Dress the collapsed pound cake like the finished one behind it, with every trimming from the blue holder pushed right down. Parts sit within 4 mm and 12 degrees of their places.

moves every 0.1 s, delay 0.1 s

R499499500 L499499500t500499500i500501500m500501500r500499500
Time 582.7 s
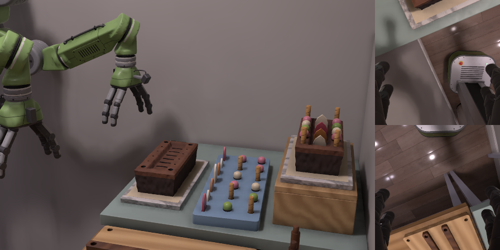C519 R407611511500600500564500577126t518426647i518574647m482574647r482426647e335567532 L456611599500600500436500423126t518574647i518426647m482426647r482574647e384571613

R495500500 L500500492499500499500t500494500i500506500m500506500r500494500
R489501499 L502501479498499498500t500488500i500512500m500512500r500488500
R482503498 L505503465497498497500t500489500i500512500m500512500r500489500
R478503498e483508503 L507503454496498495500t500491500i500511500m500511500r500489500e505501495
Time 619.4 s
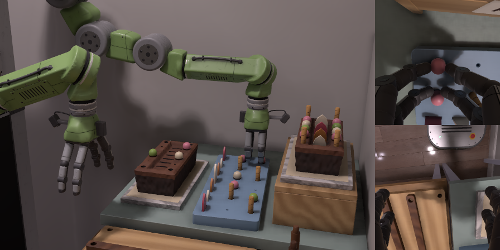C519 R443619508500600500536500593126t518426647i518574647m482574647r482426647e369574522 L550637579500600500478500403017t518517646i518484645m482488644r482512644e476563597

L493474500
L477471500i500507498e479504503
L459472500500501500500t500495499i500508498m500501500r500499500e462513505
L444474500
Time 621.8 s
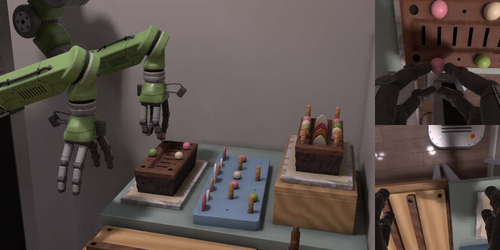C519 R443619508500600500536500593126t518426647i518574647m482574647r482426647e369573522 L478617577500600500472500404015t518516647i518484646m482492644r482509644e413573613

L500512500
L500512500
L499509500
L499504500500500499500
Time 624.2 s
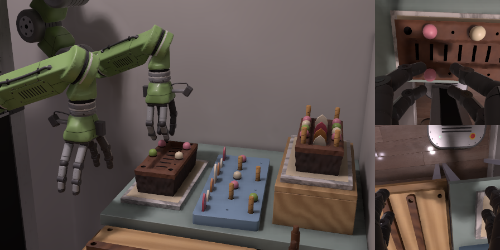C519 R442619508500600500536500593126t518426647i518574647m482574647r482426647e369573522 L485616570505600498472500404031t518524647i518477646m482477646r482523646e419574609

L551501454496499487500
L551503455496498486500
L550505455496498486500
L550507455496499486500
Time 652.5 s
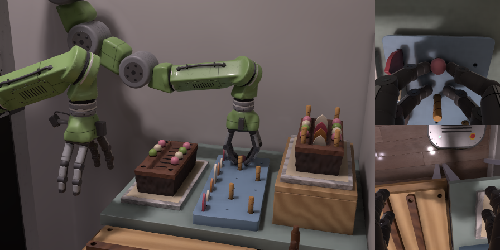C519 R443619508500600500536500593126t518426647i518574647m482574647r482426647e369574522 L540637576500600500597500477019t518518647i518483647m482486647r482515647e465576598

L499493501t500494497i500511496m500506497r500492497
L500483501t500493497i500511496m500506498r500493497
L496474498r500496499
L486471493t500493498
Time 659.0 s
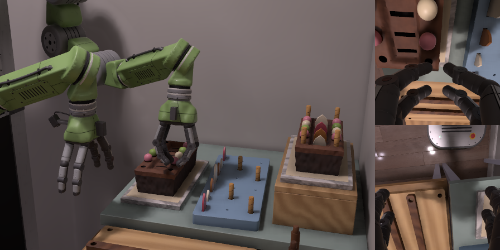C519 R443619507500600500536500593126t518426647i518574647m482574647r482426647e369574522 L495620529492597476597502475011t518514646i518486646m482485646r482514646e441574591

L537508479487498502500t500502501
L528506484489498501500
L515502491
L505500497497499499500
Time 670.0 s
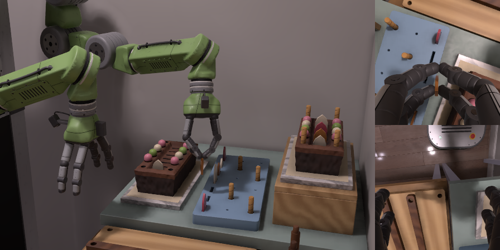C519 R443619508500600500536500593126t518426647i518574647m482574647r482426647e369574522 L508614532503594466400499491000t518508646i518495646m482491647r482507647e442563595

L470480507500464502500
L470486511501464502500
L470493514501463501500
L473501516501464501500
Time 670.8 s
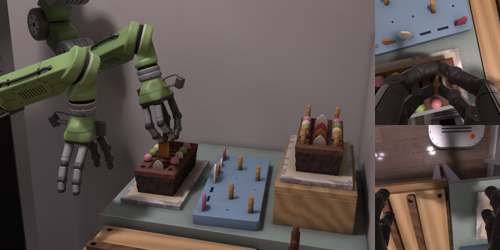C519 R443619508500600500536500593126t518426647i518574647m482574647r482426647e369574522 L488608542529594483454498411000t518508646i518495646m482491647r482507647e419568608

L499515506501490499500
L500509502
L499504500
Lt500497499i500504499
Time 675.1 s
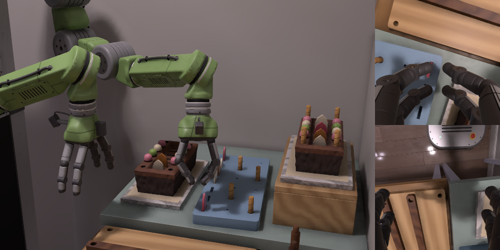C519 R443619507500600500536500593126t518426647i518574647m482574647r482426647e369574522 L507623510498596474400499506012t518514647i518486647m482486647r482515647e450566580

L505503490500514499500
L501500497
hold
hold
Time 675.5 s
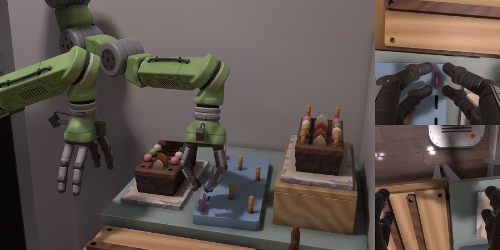C519 R443619507500600500536500593126t518426647i518574647m482574647r482426647e369574522 L509624506494597475403500523012t518514647i518486647m482486647r482515647e456563574

hold
hold
L500500501
L500500501
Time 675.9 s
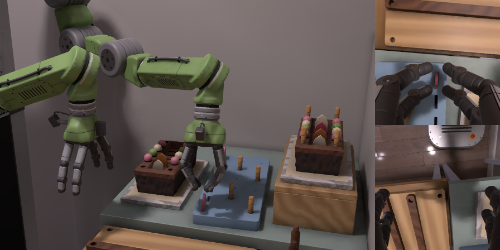C519 R443619508500600500536500593126t518426647i518574647m482574647r482426647e369574522 L509624506494597475403500523012t518514647i518486647m482486647r482515647e456563574

L500500501
hold
hold
L499508501
L499516501
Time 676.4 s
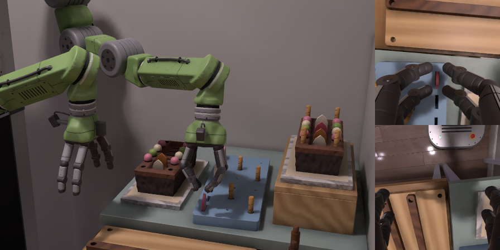C519 R443619508500600500536500593126t518426647i518574647m482574647r482426647e369574522 L509624506494597475403500523012t518514647i518486647m482486647r482515647e456563574

L499517501
L500511501
hold
L499501501
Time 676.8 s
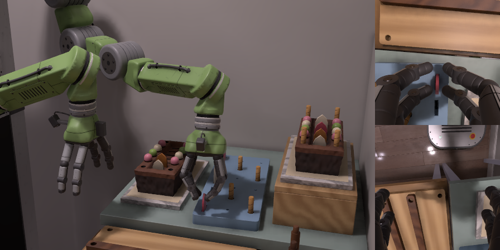C519 R443619507500600500536500593126t518426647i518574647m482574647r482426647e369574522 L509630506494597475403500523012t518514647i518486647m482486647r482515647e456565574

hold
hold
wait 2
Lt500495500i500505500m500505500r500495500
hold
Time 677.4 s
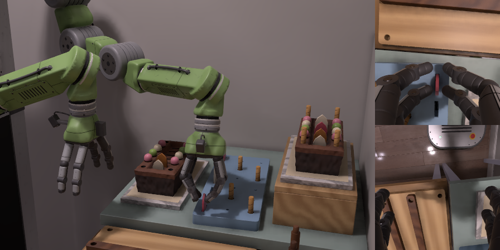C519 R443619507500600500536500593126t518426647i518574647m482574647r482426647e369574522 L509631506494597475403500523012t518514647i518486647m482486647r482515647e456565574

Lt500494500i500506500m500505500r500495500
Lt500495500i500506500m500505500r500494500
Lt500495500i500506500m500505500r500495500
Lt500499499i500502499m500502499r500498499
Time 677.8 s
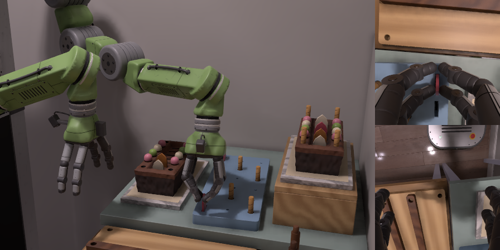C519 R443619507500600500536500593126t518426647i518574647m482574647r482426647e369574522 L509631506494597475403500523000t518507647i518492647m482490647r482510647e456565574

L500493501t500496497i500506496m500507496r500493496
L500483500t500497498i500505497m500505497r500495497
L498473503500497500500
L495469511500492500500r500495498
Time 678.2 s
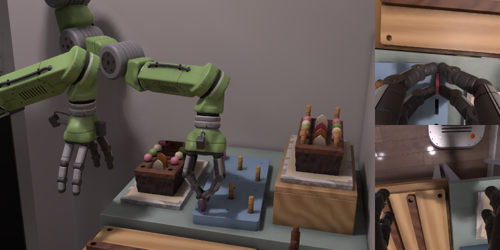C519 R443619507500600500536500593126t518426647i518574647m482574647r482426647e369574522 L510628506494597474403500523000t518506646i518494646m482491646r482509647e456564574

L491469521500484499500
L488470530500476499500
L485472536500469499500
L484473540501466500500e469503529
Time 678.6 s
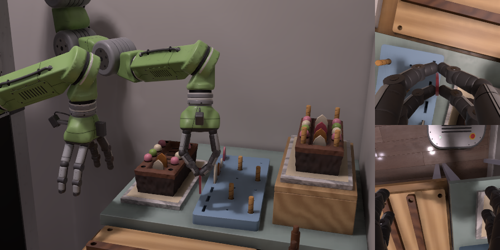C519 R443619507500600500536500593126t518426647i518574647m482574647r482426647e369574522 L507615513501596474400501502000t518506646i518493646m482491646r482509647e449563581

L483476543501464500500e470507528
Re501500500 L482479544501463500500e471512526
L481484544501463500500
L481488542501463500500
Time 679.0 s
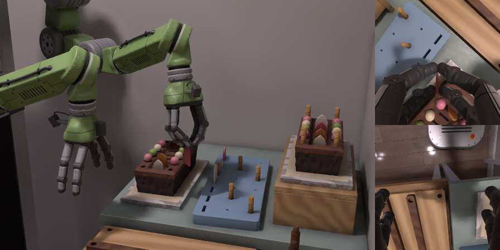C519 R443619508500600500536500593126t518426647i518574647m482574647r482426647e369574522 L500605530514596477411502454000t518506646i518493646m482491646r482509647e436567593

L481497539501464501500
L481507535500465501500
L482517529499468502500
L485522521499472502500
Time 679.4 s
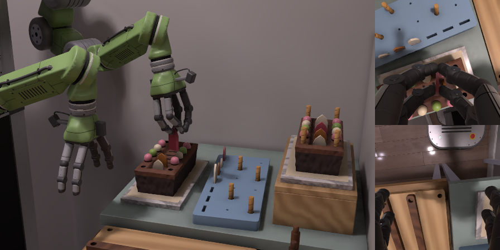C519 R443619508500600500536500593126t518426647i518574647m482574647r482426647e369574522 L493603546523596487445502417000t518506646i518493646m482491646r482509647e425568603

L490522513499480501500
L495516506500490500500t500498499i500504498
L498510502
hold
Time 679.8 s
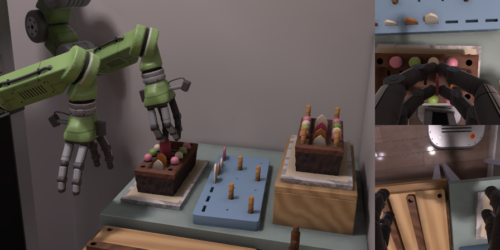C519 R443619508500600500536500593126t518426647i518574647m482574647r482426647e369574522 L489612552525597492472500404000t518506646i518493646m482491646r482509647e419570608

hold
hold
hold
Li500503499
L499499500
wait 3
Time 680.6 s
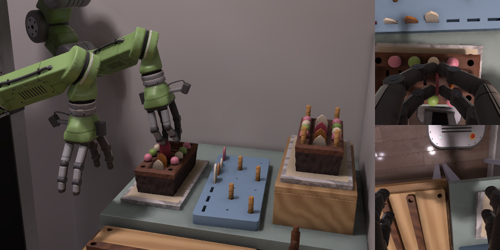C519 R443619508500600500536500593126t518426647i518574647m482574647r482426647e369574522 L489613552525597493472500404000t518506646i518493646m482491646r482509647e419571608

L499501500
L499503500e500504500
Re500500500 L499504500e500508500
L499505500
L499507500
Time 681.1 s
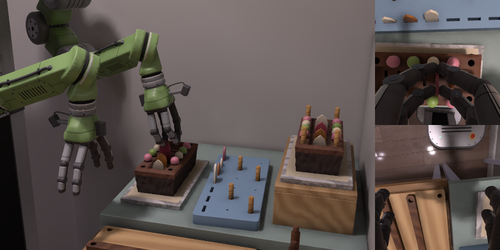C519 R443619508500600500536500593126t518426647i518574647m482574647r482426647e369574522 L489614552525597493472500404000t518506646i518493646m482491646r482509647e419572608

L499509500i500504498
L499510501
L499508501
L500505501
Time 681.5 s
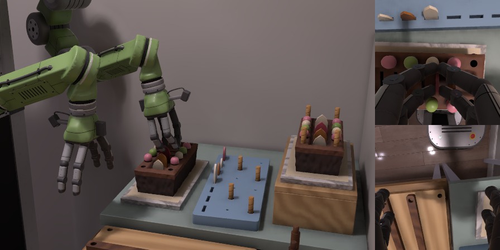C519 R443619508500600500536500593126t518426647i518574647m482574647r482426647e369574522 L489618552525597493472500404000t518506646i518493646m482491646r482509647e419574608

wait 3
L499500500
Lt500499499i500502499m500504498r500496498
Lt500503499i500498499m500500499r500500499
Lt500507500i500493500m500496500r500504500
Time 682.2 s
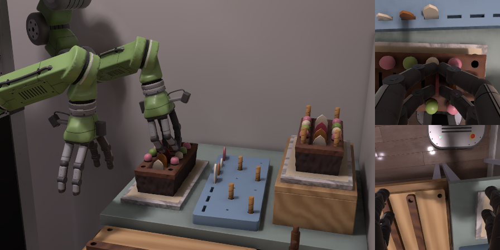C519 R443619508500600500536500593126t518426647i518574647m482574647r482426647e369574522 L489619552525597493472500404000t518507646i518493646m482491646r482509646e419574608

Lt500507501i500493501m500495501r500505501
Lm500495501r500505501
Lr500503500
Lm500499500
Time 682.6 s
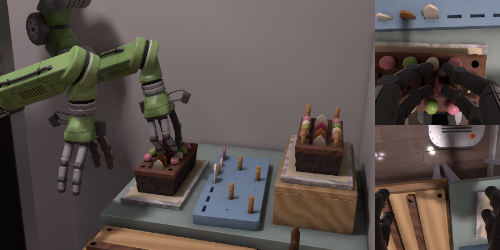C519 R443619508500600500536500593126t518426647i518574647m482574647r482426647e369574522 L489619552525597493472500404011t518514647i518487647m482486647r482514647e419574608

L499498501
L499493501
L499485500
L503483501499504499500
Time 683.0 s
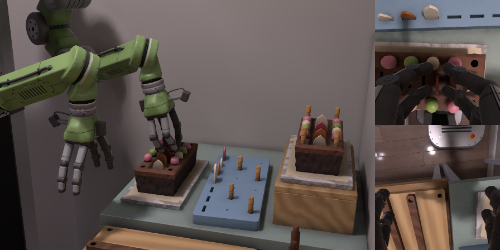C519 R443619508500600500536500593126t518426647i518574647m482574647r482426647e369574522 L489616552525597493472500404012t518514647i518486647m482486647r482514646e419573608

L510488505499512499500
L518495508499520498500
L524499510499527497500
L527503512498531496500
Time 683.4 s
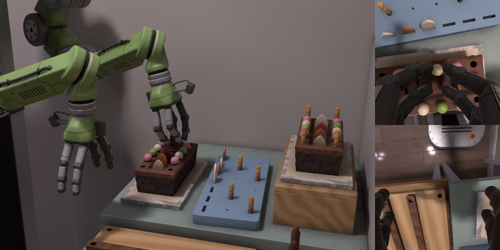C519 R443619508500600500536500593126t518426647i518574647m482574647r482426647e369574522 L495613554524596485448500415012t518514647i518486647m482486647r482514646e421574608

L528505514497533496500
L529507515497534497500
L529508515496535497500
L528509516496536497500
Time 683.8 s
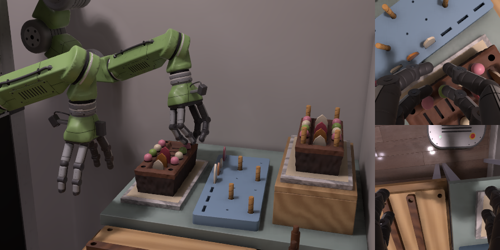C519 R443619508500600500536500593126t518426647i518574647m482574647r482426647e369574522 L507616559517594470414499448012t518514647i518486647m482486647r482514646e428577607

L527511517496536497500
L527511517496535498500
L526511516496533499500
L523509515496530499500
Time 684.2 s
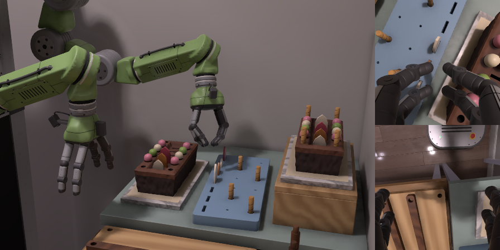C519 R443619508500600500536500593126t518426647i518574647m482574647r482426647e369574522 L517620565503592460400499490012t518514647i518486647m482486647r482514646e439577607

L519508513497526499500
L513505510498518499500
L505502505
L500500501500502500500
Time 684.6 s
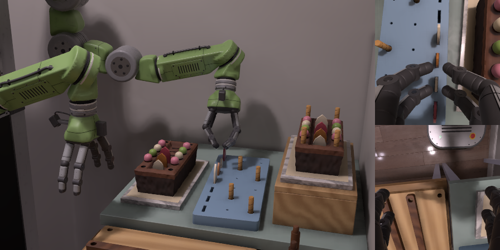C519 R443619508500600500536500593126t518426647i518574647m482574647r482426647e369574522 L524623570490590457402500522012t518514647i518486647m482486647r482514646e454574607

hold
hold
hold
hold
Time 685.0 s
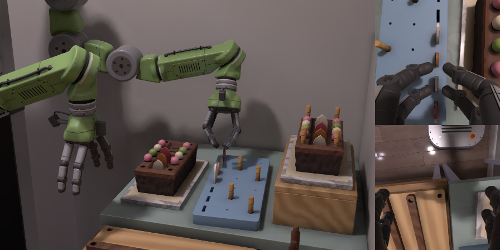C519 R443619508500600500536500593126t518426647i518574647m482574647r482426647e369574522 L524623570490590457403500523012t518514647i518486647m482486647r482514646e454573607

L499510500e499499500
L499520500
L499523500
L499520500
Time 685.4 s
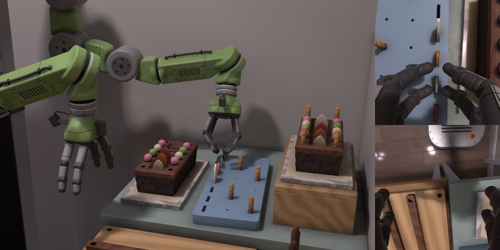C519 R443619508500600500536500593126t518426647i518574647m482574647r482426647e369573522 L524629570489590457403499523012t518514647i518486647m482486647r482514646e454574607

L500513500500500499500
L499508500
L499503500
hold
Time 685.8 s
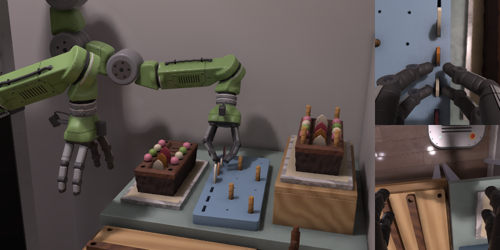C519 R443619508500600500536500593126t518426647i518574647m482574647r482426647e369573522 L524634570490590457403500523012t518514647i518486647m482486647r482514646e454576607

hold
Lt500497500i500503500m500503500r500498500
Lt500495500i500505500m500505500r500496500
Lt500495500i500505500m500505500r500496500
Lt500495500i500505500m500505500r500495500
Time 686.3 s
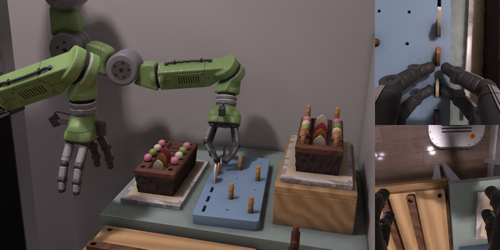C519 R443619508500600500536500593126t518426647i518574647m482574647r482426647e369573522 L524634570490590457403500523005t518511647i518489647m482489647r482512646e454576607

Lt500495500i500505500m500505500r500495500
Lt500495500i500505500m500505500r500495500
L499497500t500498499i500504498m500505498r500496498
L499488500500501500500t500498498i500505497m500506497r500495497
